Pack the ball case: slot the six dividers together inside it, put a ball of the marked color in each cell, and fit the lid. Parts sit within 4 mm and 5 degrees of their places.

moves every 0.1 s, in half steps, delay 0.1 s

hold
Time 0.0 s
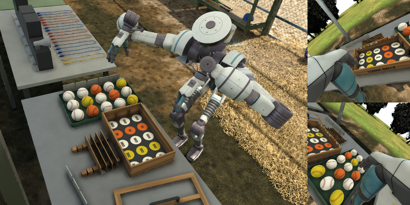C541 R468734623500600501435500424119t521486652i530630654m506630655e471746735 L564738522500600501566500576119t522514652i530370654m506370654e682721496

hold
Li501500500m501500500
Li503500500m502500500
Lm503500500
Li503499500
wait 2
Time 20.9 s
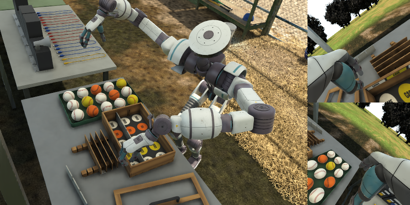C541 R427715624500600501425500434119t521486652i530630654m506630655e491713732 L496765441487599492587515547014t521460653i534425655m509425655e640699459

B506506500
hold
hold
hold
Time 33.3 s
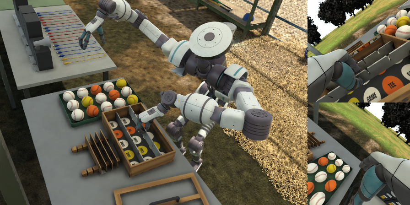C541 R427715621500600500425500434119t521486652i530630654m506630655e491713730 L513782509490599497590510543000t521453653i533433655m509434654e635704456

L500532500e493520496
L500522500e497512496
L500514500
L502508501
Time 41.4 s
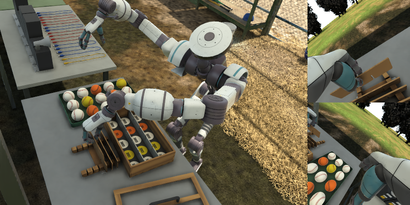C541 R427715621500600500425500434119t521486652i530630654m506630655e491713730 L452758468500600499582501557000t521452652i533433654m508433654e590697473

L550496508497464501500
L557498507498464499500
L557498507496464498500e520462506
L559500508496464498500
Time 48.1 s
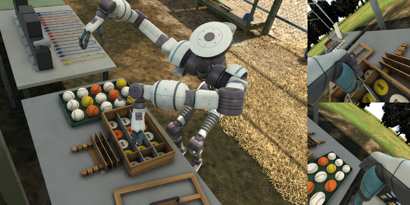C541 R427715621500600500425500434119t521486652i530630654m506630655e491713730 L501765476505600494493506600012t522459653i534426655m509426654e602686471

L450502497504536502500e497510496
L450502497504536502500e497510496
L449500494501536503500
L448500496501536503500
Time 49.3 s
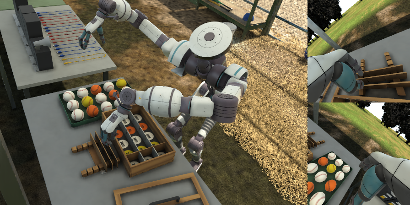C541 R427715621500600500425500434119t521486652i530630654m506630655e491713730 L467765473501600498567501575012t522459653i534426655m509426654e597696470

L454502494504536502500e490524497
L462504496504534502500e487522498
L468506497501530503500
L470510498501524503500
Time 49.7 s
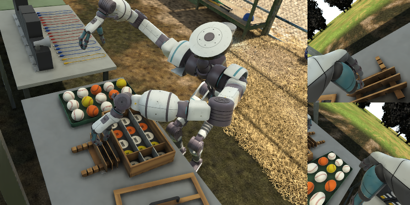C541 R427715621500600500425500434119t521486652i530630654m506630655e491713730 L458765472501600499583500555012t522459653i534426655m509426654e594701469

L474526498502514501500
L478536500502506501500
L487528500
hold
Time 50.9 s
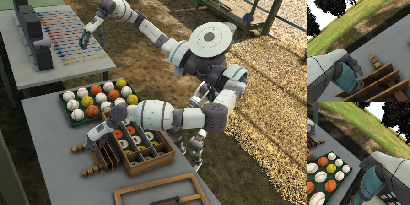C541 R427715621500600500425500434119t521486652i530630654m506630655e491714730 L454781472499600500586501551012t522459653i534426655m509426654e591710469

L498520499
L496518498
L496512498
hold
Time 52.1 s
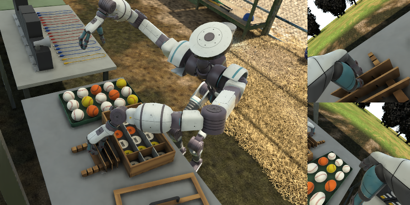C541 R427715621500600500425500434119t521486652i530630654m506630655e491714730 L454784472500600500586500550001t522455653i534434655m509433655e590712469

Lt501491497i499503498m500502498
Lt501485495i498505497m500504497
Lt502485495i499507497m499506497
Lt501485495i498508497m499507497
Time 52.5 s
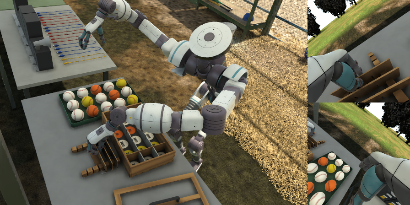C541 R427715621500600500425500434119t521486652i530630654m506630655e491714730 L454784472500600500586500550000t522453653i533433654m509433654e590712469

hold
hold
hold
hold
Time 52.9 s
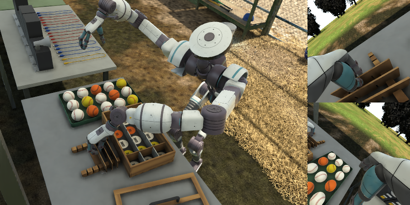C541 R427715621500600500425500434119t521486652i530630654m506630655e491714730 L454784472500600500586500550000t521453653i533434654m509433654e590712469

L500496500
L500470500
L500440500e504468505
L502412501e507452508
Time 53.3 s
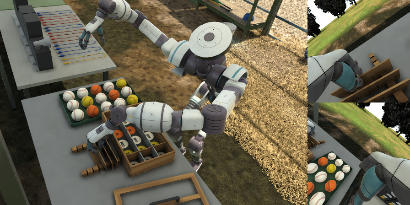C541 R427715621500600500425500434119t521486652i530630654m506630655e491714730 L454778471500600500586500550000t521453653i533434654m509433654e591709469

L504400502e510454507
L512410504e513458505
L520432508500496500500e520462501
L525458508500484500500e514466503
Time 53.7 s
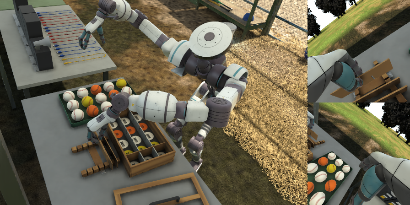C541 R427715621500600500425500434119t521486652i530630654m506630655e491713730 L456759473499600500586501551000t521453653i533434654m509433654e594700470

L526478511500470500500e507466508
L530492516498464499500e506466510
L536496518497464501500e506466510
L542498519497464501500
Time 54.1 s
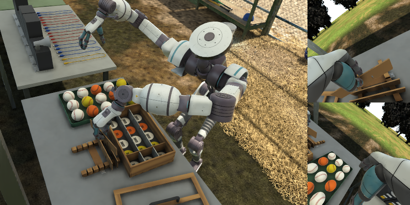C541 R427715621500600500425500434119t521486652i530630654m506630655e491713730 L463756476499600499571502571000t521453653i533434654m509433654e596692471

L546500519498464499500
L545498518498464499500
L545500518499462497500e497472514
L545500521499462497500e496470516
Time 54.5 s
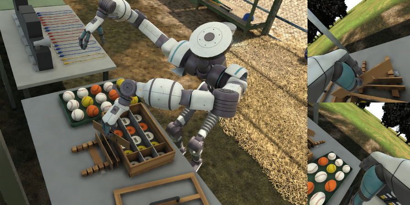C541 R427715621500600500425500434119t521486652i530630654m506630655e491713730 L473757479499600498549503587000t521453653i533434654m509433654e598687473

L544500523496464498500
L544500520496464498500
L545500518499464497500
L544502520499464497500e493482514
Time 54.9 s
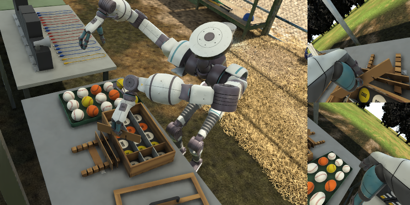C541 R427715621500600500425500434119t521486652i530630654m506630655e491713730 L483756484500600496523504597000t521453653i533434654m509433654e597683475

L545500521499464497500e490482515
L545500521499464497500e488486514
L544500520498462499500
L544502520498462499500
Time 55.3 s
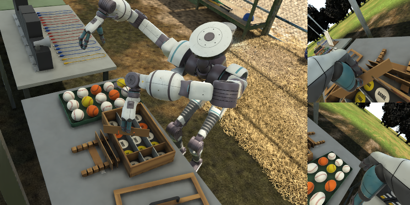C541 R427715621500600500425500434119t521486652i530630654m506630655e491713730 L493757488501600495496505600000t521453653i533434654m509433654e596680478

L544500520499464497500
L545500521499464497500e491494509
L544500520499464497500e493490510
L536500517499464497500e491494509
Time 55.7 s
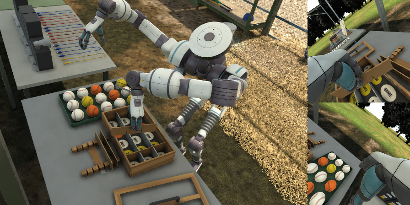C541 R427715621500600500425500434119t521486652i530630654m506630655e491713730 L503757492502600494469506595000t521453653i533434654m509433654e595678479

L528502515499466497500e487500507
L521514511501478498500e493506501
L518524509
L512520504501498498500
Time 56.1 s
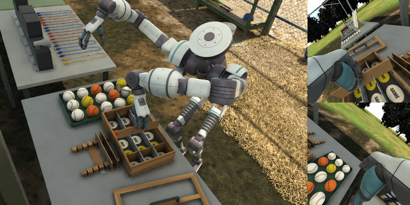C541 R427715621500600500425500434119t521486652i530630654m506630655e491713730 L508759495504600494454507588000t521453653i533434654m509433654e594679479

hold
hold
hold
L499512502498500499500
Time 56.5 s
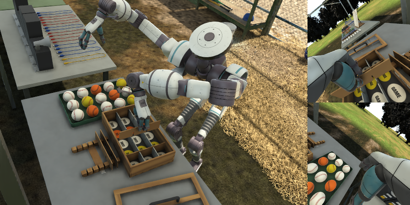C541 R427715621500600500425500434119t521486652i530630654m506630655e491713730 L509760495504600494453507588000t521453653i533434654m509433654e594679479

L502524501496498498500
L502530501
L499530502499500497500
L499534502
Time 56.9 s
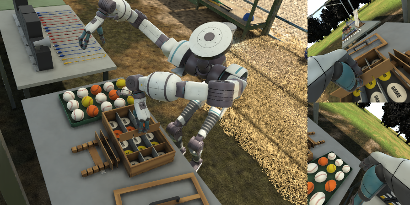C541 R427715621500600500425500434119t521486652i530630654m506630655e491713730 L509766495506600493453509588000t521453653i533434654m509433654e591682479

L500540500
L501542498e493516496
L500540500
L500532500
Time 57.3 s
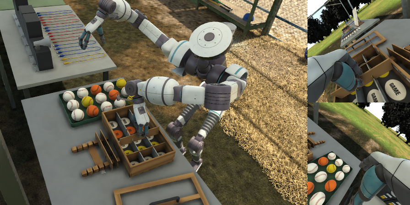C541 R427715621500600500425500434119t521486652i530630654m506630655e491714730 L509775495506600493453509588000t521453653i533434654m509433654e589686478

L500528500
L500530500
L500532500
L500526500
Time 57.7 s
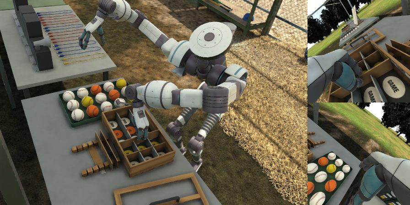C541 R427715621500600500425500434119t521486652i530630654m506630655e491714730 L509781495506600493453509588000t521453653i533434654m509433654e588691477

L500518500
hold
hold
hold
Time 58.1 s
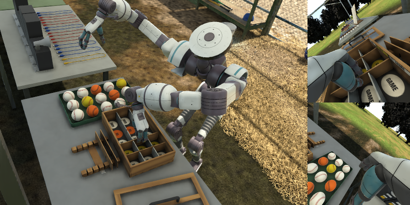C541 R427715621500600500425500434119t521486652i530630654m506630655e491714730 L509784495506600493453509588000t521453653i533434654m509433654e587692477

L500500500t501493498i500504499m500503499
Lt501500500i500501500m500501500
Lt500501500i500499500m500499500
hold
Lt500500499i500499500m500499500
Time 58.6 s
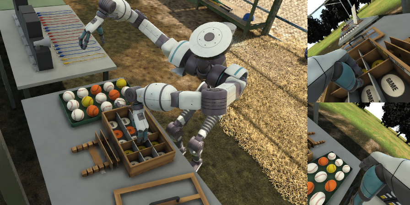C541 R427715621500600500425500434119t521486652i530630654m506630655e491714730 L509784495506600493453509588002t522455653i533433655m509432655e587692477

Lt500501500i500499500m500499500
Lt500505500i500494500m500494500
Lt500506501i500493500m500494500
Lt500504500m500495500
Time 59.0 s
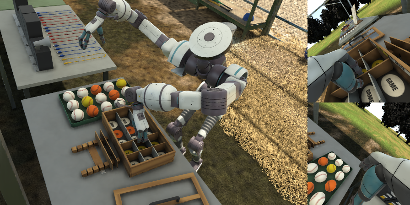C541 R427715621500600500425500434119t521486652i530630654m506630655e491714730 L509784495506600493453509588008t522457653i533429655m509429654e587692477

Lt500501500
L500486500t500499500m500499500e503488504
L500460500e511472505
L494434499t500499500i500501500m500501500e513462509
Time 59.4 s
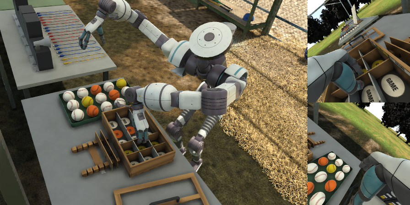C541 R427715621500600500425500434119t521486652i530630654m506630655e491713730 L509782495506600493453509588014t522460653i534425655m509425654e588689478

L485420494t500499500m500501500e510464512
L478432491500506500500e508470511
L476460490502516501500e508480506
L476484490502526501500
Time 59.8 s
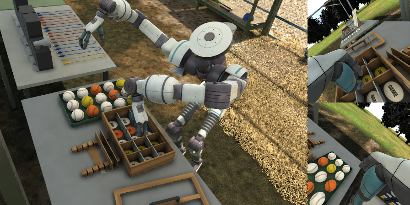C541 R427715621500600500425500434119t521486652i530630654m506630655e491713730 L505767493505600493456509589012t522459653i533426655m509426654e590683480

L478492491500532500500
L476494490502536501500
L472496488503536499500
L467498485503536499500e513498493
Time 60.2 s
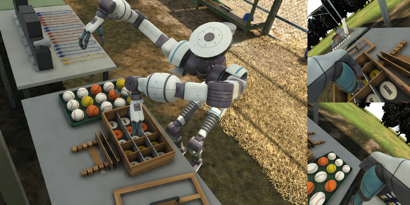C541 R427715621500600500425500434119t521486652i530630654m506630655e491714730 L500765491504600493479508597012t522459653i533426655m509426654e593683478

L463500485502536501500
L461500484502536501500
L461500484504536502500
L462500483504536502500
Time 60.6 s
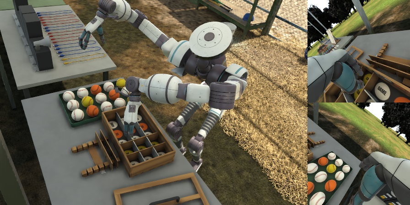C541 R427715621500600500425500434119t521486652i530630654m506630655e491713730 L492765488503600494506506600012t522459653i533426655m509426654e595684476

L464502483504536502500e516510486
L463502485504534502500e513510489
L461500484501534503500e513510489
L461502484501536503500
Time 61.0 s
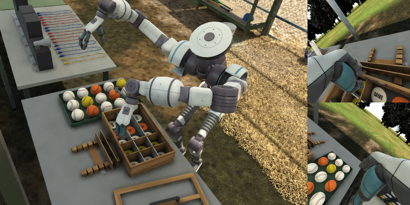C541 R427715621500600500425500434119t521486652i530630654m506630655e491714730 L483765485502600496532504595012t522459653i534426655m509426654e597686474

L462502483504536502500
L462502483504536502500
L462502483504536502500
L461500484504536502500e505518489
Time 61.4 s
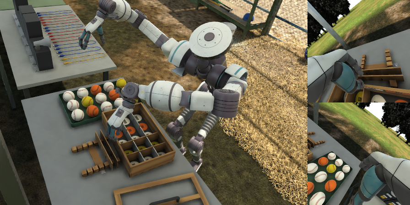C541 R427715621500600500425500434119t521486652i530630654m506630655e491713730 L475765481501600497557502582012t522459653i534426655m509426654e599691471

L461502484504536500500
L464502486504536502500
L473504486504534502500
L479504489504532502500
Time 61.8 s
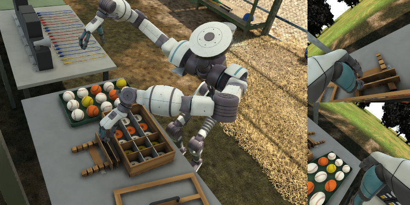C541 R427715621500600500425500434119t521486652i530630654m506630655e491713730 L467765478500600498577501564012t522459653i534426655m509426654e599696469

L480508492502526501500
L480516492502518501500
L479532493e487522500
L483532494e485512503
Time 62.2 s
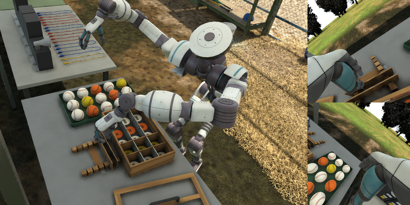C541 R427715621500600500425500434119t521486652i530630654m506630655e491714730 L462767476500600500586500550012t522459653i534426655m509426654e598701468

L492518498
hold
L502502501500500500500
hold
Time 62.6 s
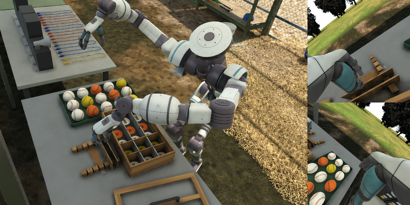C541 R427715621500600500425500434119t521486652i530630654m506630655e491713730 L461771476500600500586500550012t522459653i534426655m509426654e597702468

L500500500
L501510498
L501528498
L501542498
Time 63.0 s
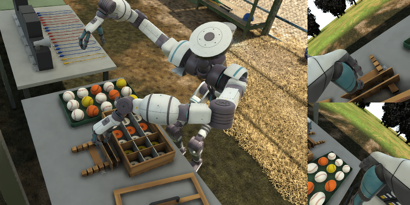C541 R427715621500600500425500434119t521486652i530630654m506630655e491713730 L461772476500600500587500550012t522459653i534426655m509426654e596703467

L501540498
L500534500
L500528500e496510500
L497524501e496506500
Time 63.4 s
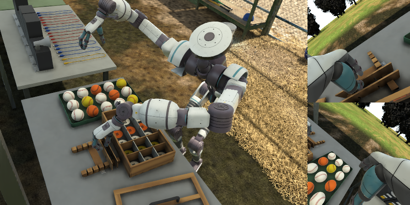C541 R427715621500600500425500434119t521486652i530630654m506630655e491713730 L461781475500600500586500550012t522459653i534426655m509426654e596707467

L496522498e495506502
L496516498e496510500
Le496506500
hold
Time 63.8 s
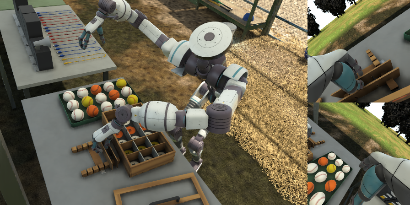C541 R427715621500600500425500434119t521486652i530630654m506630655e491713730 L460785475500600500587500550012t522459653i534426655m509426654e595709467

hold
Lt500497500i500504500m500503500
Lt500496500i500506500m500505500
Lt500496500i500506500m500505500
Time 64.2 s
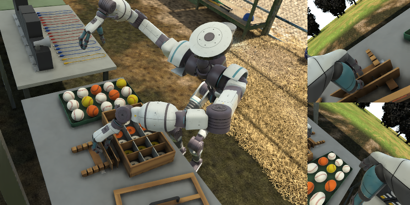C541 R427715621500600500425500434119t521486652i530630654m506630655e491714730 L460785475500600500587500550009t522457653i534428655m509427655e595709467

Lt500496500i500506500m500505500
Lt500496500i500505500m500505500
Lt500498499i500502499m500501499
Lt501492497i499504498m500503498
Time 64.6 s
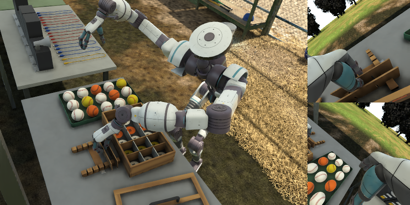C541 R427715621500600500425500434119t521486652i530630654m506630655e491714730 L460784475500600500586500550001t522455654i534433656m509433655e595709467

Lt501485495i498506497m499505497
Lt501484495i498507497m499506497
Li498508497m499507497
Lt502485495
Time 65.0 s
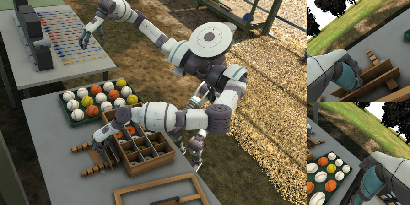C541 R427715621500600500425500434119t521486652i530630654m506630655e491714730 L460785475500600500586500550000t521453653i533433655m508433654e595709467

Li498509497
hold
hold
L500470500
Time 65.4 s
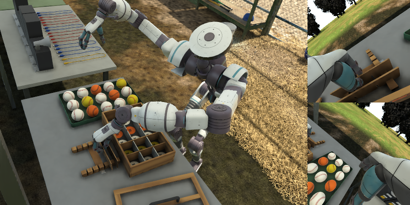C541 R427715621500600500425500434119t521486652i530630654m506630655e491714730 L460785475500600500586500550000t521453653i533434655m508433654e595709467

L500438500
L500410500e507456508
L504400502e508448511
L509408509e514456507
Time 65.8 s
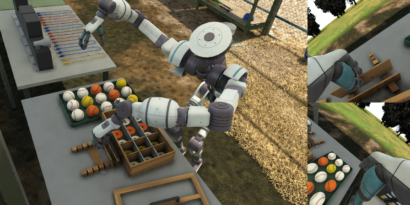C541 R427715621500600500425500434119t521486652i530630654m506630655e491713730 L460770475500600500586500550000t521453653i533434655m508433654e597700468

L516430517500496500500e512462506
L518458518498484499500e506464510
L518478518497470501500e497466514
L521494524497464501500e493464519
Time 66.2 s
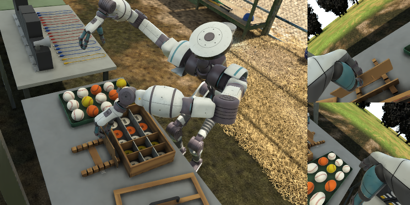C541 R427715621500600500425500434119t521486652i530630654m506630655e491713730 L464757478500600499582501557000t521453653i533434655m508433654e599693470

L524496528497464501500
L527496530498464499500
L532498530496464498500
L531500532496464500500e483468525
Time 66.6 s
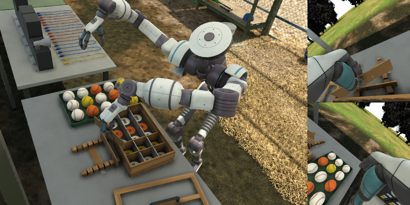C541 R427715621500600500425500434119t521486652i530630654m506630655e491713730 L469756484499600498563502577000t521453653i533434655m508433654e597686474

L530500533496464500500e483470525
L530498533496464498500e481492515
L530502533496464498500e476512508
L531502532498464499500e474508511
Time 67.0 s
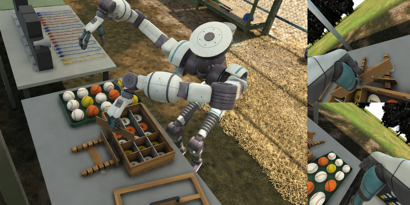C541 R427715622500600500425500434119t521486652i530630654m506630655e491713730 L476756491500600495540505591000t521453653i533434655m508433654e593684477

L531502532498464499500e475494519
L530500533496464498500e475488523
L531500536496464498500e471488526
L530502533496462498500e472492524
